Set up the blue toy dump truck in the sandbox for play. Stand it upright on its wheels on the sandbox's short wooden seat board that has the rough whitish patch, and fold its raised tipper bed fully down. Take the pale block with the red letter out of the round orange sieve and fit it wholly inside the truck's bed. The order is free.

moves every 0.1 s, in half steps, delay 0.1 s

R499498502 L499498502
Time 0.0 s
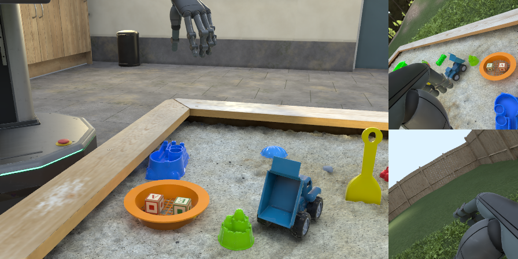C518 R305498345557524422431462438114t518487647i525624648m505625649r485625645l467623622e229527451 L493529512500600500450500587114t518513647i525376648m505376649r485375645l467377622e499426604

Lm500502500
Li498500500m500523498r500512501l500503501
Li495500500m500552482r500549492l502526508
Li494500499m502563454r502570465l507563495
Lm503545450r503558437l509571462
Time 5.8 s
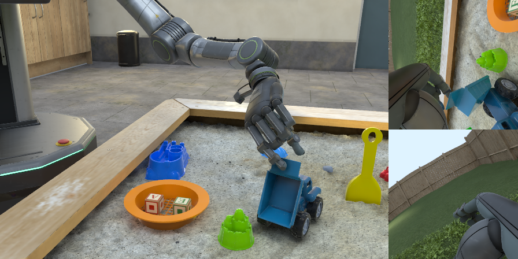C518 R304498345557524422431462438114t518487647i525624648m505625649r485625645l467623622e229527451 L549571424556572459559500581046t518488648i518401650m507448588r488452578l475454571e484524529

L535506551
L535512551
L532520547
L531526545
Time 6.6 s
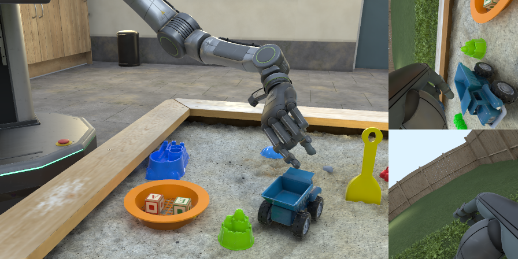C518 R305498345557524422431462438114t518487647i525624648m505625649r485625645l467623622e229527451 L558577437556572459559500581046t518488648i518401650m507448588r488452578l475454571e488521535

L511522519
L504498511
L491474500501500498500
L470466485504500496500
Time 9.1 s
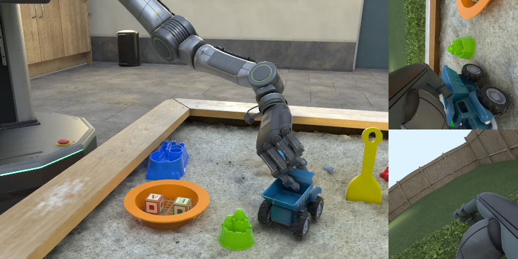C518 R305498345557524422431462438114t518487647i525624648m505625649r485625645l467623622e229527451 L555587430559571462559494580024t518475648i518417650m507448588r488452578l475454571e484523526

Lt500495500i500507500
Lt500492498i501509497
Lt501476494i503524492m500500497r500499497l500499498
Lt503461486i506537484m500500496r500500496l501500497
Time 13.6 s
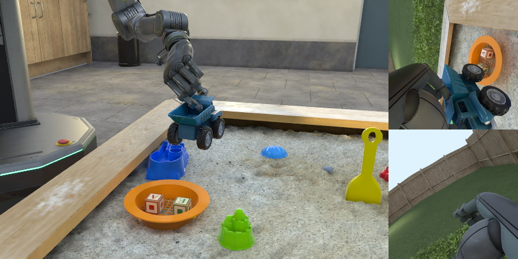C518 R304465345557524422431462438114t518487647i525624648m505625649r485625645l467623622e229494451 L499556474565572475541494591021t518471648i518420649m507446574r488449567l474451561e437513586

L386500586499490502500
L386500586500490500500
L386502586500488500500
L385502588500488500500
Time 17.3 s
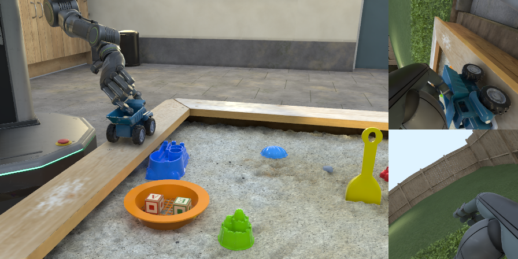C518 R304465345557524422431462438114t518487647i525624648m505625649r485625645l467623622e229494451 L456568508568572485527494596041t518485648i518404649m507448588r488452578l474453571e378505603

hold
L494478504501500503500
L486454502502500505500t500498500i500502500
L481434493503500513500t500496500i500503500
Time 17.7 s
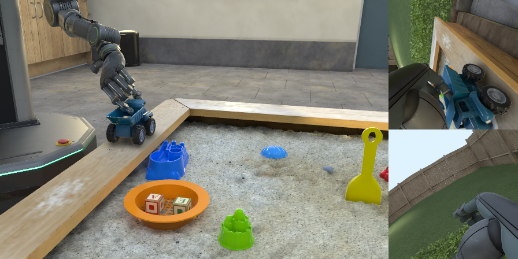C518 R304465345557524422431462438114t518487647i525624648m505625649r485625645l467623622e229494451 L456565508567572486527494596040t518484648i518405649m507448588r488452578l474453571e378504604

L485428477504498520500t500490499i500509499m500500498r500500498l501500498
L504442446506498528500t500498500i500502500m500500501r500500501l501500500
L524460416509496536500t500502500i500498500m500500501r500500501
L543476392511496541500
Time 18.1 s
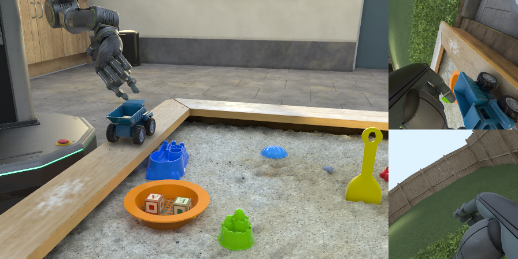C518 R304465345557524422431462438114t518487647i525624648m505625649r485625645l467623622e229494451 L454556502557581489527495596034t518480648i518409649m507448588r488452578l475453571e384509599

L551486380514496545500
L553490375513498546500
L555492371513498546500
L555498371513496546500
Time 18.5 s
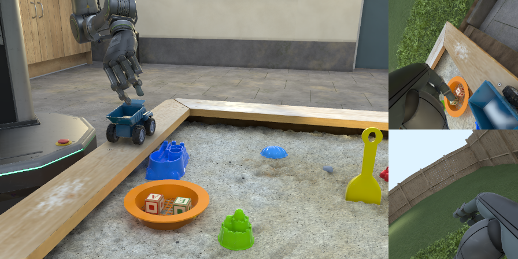C518 R304465345557524422431462438114t518487647i525624648m505625649r485625645l467623622e229494451 L461555482536593496526494596037t518482648i518407649m507448588r488452579l475453571e414519580

L555508371513496546500
L552528376510496543500
L549548384510498538500
L545570395508498533500
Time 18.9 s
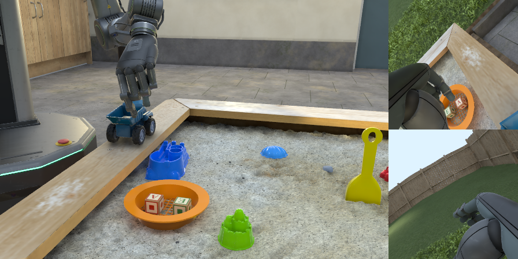C518 R304465345557524422431462438114t518487647i525624648m505625649r485625645l467623622e229494451 L468559462512599504526493596037t518482648i518407649m507448588r488452579l475453571e437519558

L540586406505498530500
L535596417505498525500
L531600424503498521500
L528596431502498519500
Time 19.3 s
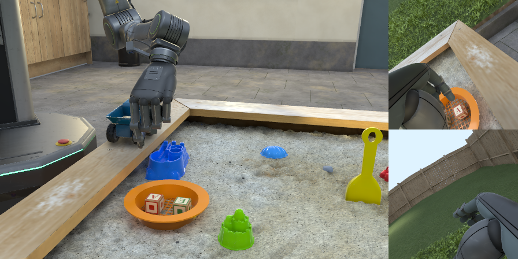C518 R304465345557524422431462438114t518487647i525624648m505625649r485625645l467623622e229494451 L474574447496600509526492596037t518482648i518407649m507448588r488452579l475453571e447516540

L524592438503498517500
L521580448502498514500
L516566459502498510500
L512544472
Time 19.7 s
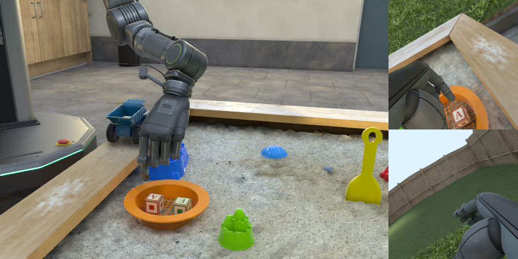C518 R304465345557524422431462438114t518487647i525624648m505625649r485625645l467623622e229494451 L477587437486598511526493596037t518482648i518407649m507448588r488452579l475453571e453511524

L505524485499498502500
hold
hold
hold
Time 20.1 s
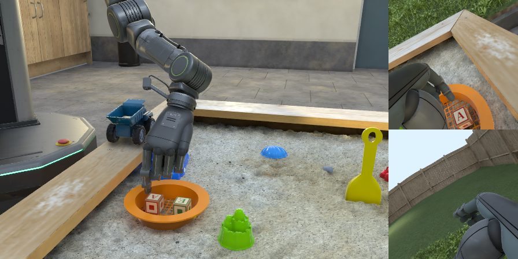C518 R304465345557524422431462438114t518487647i525624648m505625649r485625645l467623622e229494451 L478590435485598511525493596037t518482648i518407649m507448588r488452579l475453571e454510521

hold
L500518496t500498500i500502500
L500536491500502500500i500501500
L499546488t500494500i500505500m500500499r500500499l500500499
L500546491t500499500i500501500m499500500r499500500l500501500
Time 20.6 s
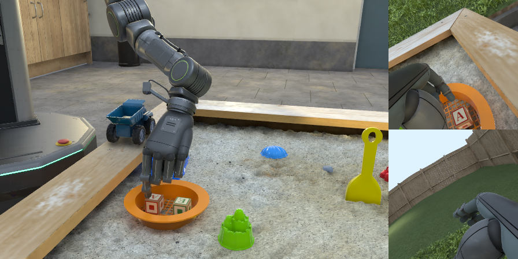C518 R304465345557524422431462438114t518487647i525624648m505625649r485625645l467623622e229494451 L478595434485598511526493596033t518479648i518409649m507448588r488452578l475453571e454508517

L501542494t500497500i500504500m499500500r500500501
L501536498t500496500i500505500m500500501r500500501
L500524500t500496500m501500500
L499512502t500496500i499505500
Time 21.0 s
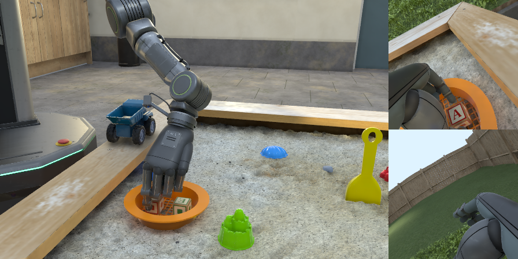C518 R304465345557524422431462438114t518487647i525624648m505625649r485625645l467623622e229494451 L478601433485598511526493596026t518475648i518414649m507448588r488452579l475454571e455505511

Lt500496500i500505500
Li500505500
Lt500496500i500505500
Lt500496500i500505500
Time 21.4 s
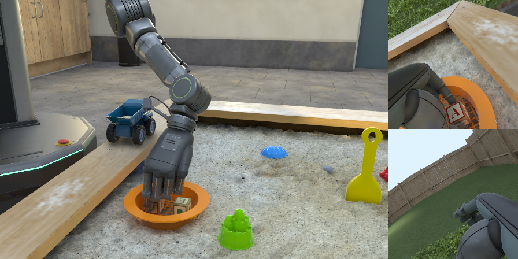C518 R304465345557524422431462438114t518487647i525624648m505625649r485625645l467623622e229494451 L478602433485598511526493596019t518471648i518420649m508448588r488452579l475454571e455505511

Lt500496500i500505500
Lt500498499i500503499
Lt500492498i501509497m500500498r500499497l500499498
Lt501486497i502514496m500500496r500500496l501500497
L500486500t501484496i502515496l501499497
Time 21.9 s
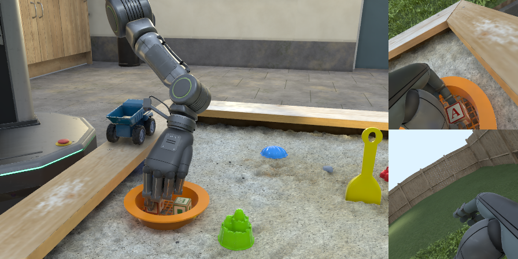C518 R304465345557524422431462438114t518487647i525624648m505625649r485625645l467623622e228494451 L478602433485598511526493596017t518470648i518422649m508448586r488452576l475453569e455505511

L500462500t501484496i502515496m500500496r500500497l501499497
L501434503m500500496r500500497l501499497
L498412508m500500496r500500497l500500497
L495394515m500500496r500499497l500500497
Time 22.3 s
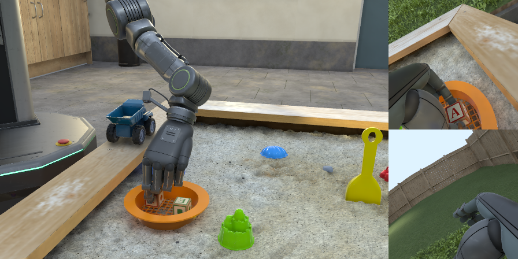C518 R304465345557524422431462438114t518487647i525624648m505625649r485625645l467623622e229494451 L478594433485598511526493596016t518469648i518422649m508448581r488452573l475453565e454508517

L490382524m500500496r500499497l500500497
L487374531
L483372539m500499497r500499497l500499498
L479376552
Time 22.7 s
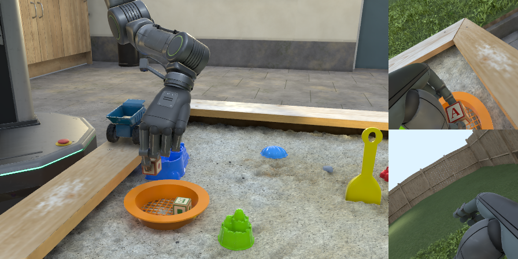C518 R304465345557524422431462438114t518487647i525624648m505625649r485625645l467623622e229494451 L476574437486598511526493596016t518469648i518422649m508448577r489451569l475452562e453512528

L472386571
L462406590m500499499r499499498l500499499
L456432607
L449458620
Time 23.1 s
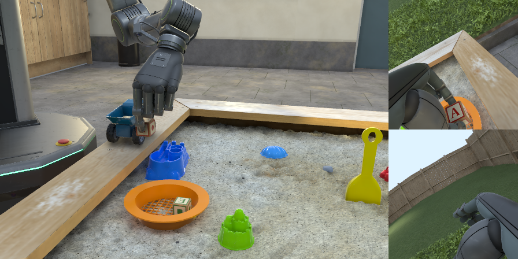C518 R304465345557524422431462438114t518487647i525624648m505625649r485625645l467623622e229494451 L471558450486599510526493596017t518469648i518422649m508446575r488450567l474451561e452514543

L446478627r500498499
L444490631
L443498633501502503500
L445500629
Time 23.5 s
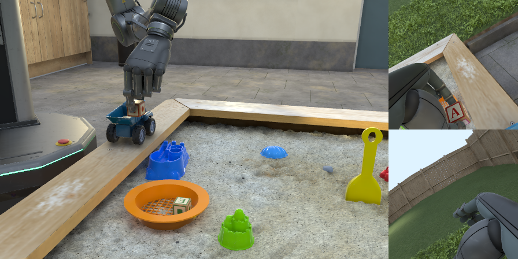C518 R304465345557524422431462438114t518487647i525624648m505625649r485625645l467623622e229494451 L462555471486598511526493596017t518469648i518422649m508446575r488448566l474451561e447516564

L448500622
L455500605
L465500583
L475500559
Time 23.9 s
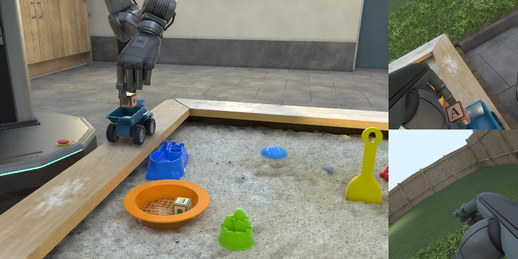C518 R304465345557524422431462438114t518487647i525624648m505625649r485625645l467623622e229494451 L455555488486598511527493596017t518469648i518422649m508446575r488448566l474451561e441513583

hold
L495498515
hold
hold
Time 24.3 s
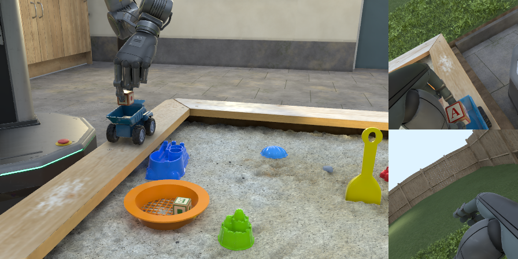C518 R304465345557524422431462438114t518487647i525624648m505625649r485625645l467623622e229494451 L453555493485598511527493596017t518469648i518422649m508446575r488448566l474451561e439512587

hold
L499516502500498500500
L498530504
L498542504
L499542502500498500500
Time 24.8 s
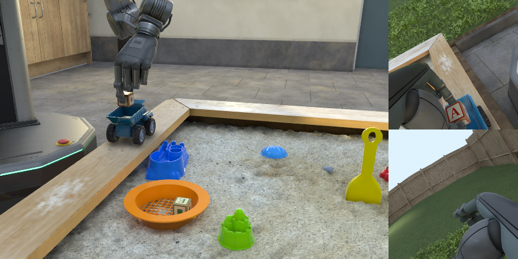C518 R304465345557524422431462438114t518487647i525624648m505625649r485625645l467623622e229494451 L453558493485598511526493596017t518469648i518422649m508446575r488448566l474451561e437513587

L499538502
L499534502
L499528502
L499522502
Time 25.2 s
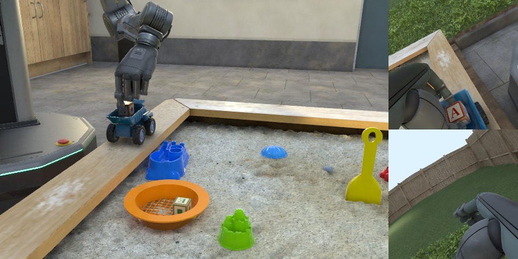C518 R304465345557524422431462438114t518487647i525624648m505625649r485625645l467623622e229494451 L453565493485598511525493596017t518469648i518422649m508446575r488448566l474451561e435514586

L500514500
Lt501489498i501512497
Lt500496499i500504499
Lt500501500i501500500
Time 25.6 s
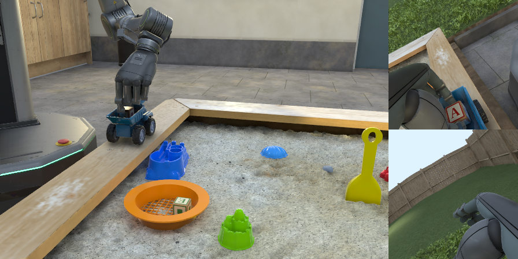C518 R304465345557524422431462438114t518487647i525624648m505625649r485625645l467623622e229494451 L453567493485598511525493597017t518469648i518422649m508446575r488448566l474451561e434514585

Li500499500
Li500499500
Lt500501500i500499500
Lt500503500i500498500
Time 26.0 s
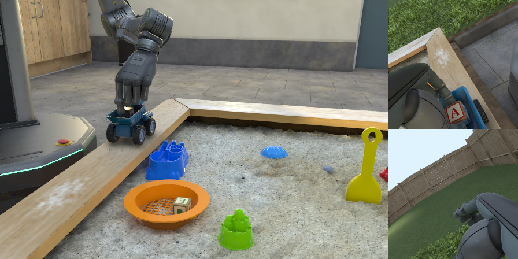C518 R304465345557524422431462438114t518487647i525624648m505625649r485625645l467623622e229494451 L453567493485598511525493597020t518470648i518420649m508446575r488448566l474451561e434514585

hold
Lt500501500i500497500m500501502r500501502l500501502
Lm500501506l501503503
Lm500502509r500502507l501502506
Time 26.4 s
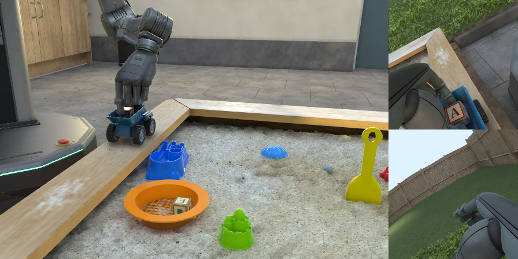C518 R304465345557524422431462438114t518487647i525624648m505625649r485625645l467623622e229494451 L453567493485598511525493597023t518473648i518417649m508447576r488449568l474451562e434514585

Lm499501509r500501504l501501504
Lm499500507r500503505l500500503
Lm500500503r500502504l500500502
Lm500500502r500502504
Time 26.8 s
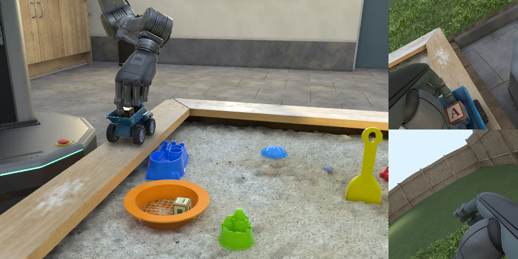C518 R304465345557524422431462438114t518487647i525624648m505625649r485625645l467623622e229494451 L453567493485598511525493596023t518473648i518416649m507448587r488452574l474453567e434514585

Ll501500502
Lr500500502l501500502
L501490503r500499502
L499472502l500500502
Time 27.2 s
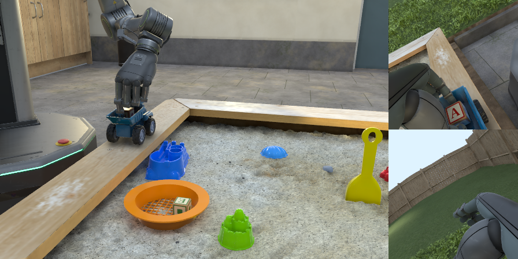C518 R304465345557524422431462438114t518487647i525624648m505625649r485625645l467623622e229494451 L453567493485598511525493597023t518473648i518416649m507449588r488453578l475453569e434514586

L504454502499498502500t500504500i500496500
L508444502498494504500t500507500i500493500
L518440504496488507500t500510500i500490500
L530442506494480513500t500511500i499490500
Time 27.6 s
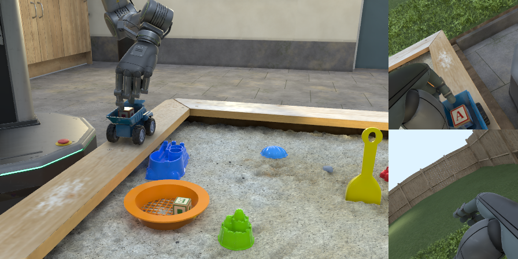C518 R304465345557524422431462438114t518487647i525624648m505625649r485625645l467623622e229494451 L454559493483598510523494597033t518479648i518409649m507449588r488452579l474453571e438512588

L540442509492472516500t500511500i500489500
L547442510490466520500t500508500
L548442511490464520500
L547446510490466520500
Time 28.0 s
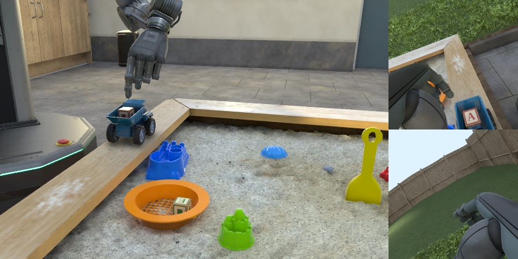C518 R304465345557524422431462438114t518487647i525624648m505625649r485625645l467623622e229494451 L462548494472596501504501600049t518490648i518398649m507449588r488452579l474453571e450504597

L540452509490470515500
L532462507491476513500
L521474506494484508500
L512484504
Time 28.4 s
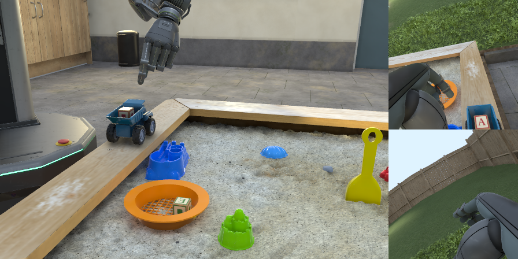C518 R304465345557524422431462438114t518487647i525624648m505625649r485625645l467623622e229494451 L466543495465594493491504600049t518490648i518398649m507449588r488452579l474453571e457496604

hold
hold
hold
hold
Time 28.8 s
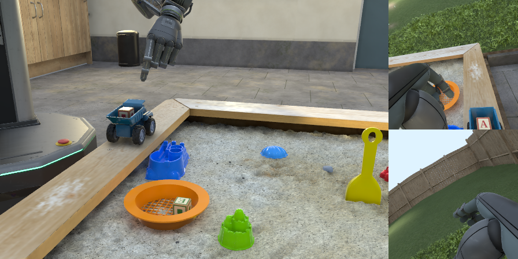C518 R304465345557524422431462438114t518487647i525624648m505625649r485625645l467623622e229494451 L467542495465593492490505599049t518490648i518398649m507449588r488452579l474453571e458495604

hold
hold
hold
hold
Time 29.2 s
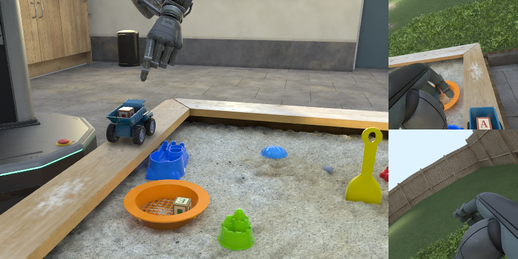C518 R304465345557524422431462438114t518487647i525624648m505625649r485625645l467623622e229494451 L467542495465593492490505599049t518490648i518398649m507449588r488452579l474453571e458495604

hold
hold
hold
hold
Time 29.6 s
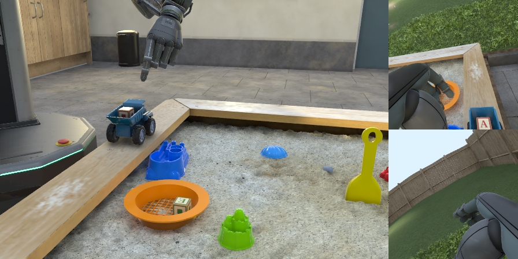C518 R304465345557524422431462438114t518487647i525624648m505625649r485625645l467623622e229494451 L467542495465593492490505599049t518490648i518398649m507449588r488452579l474453571e458495604

done
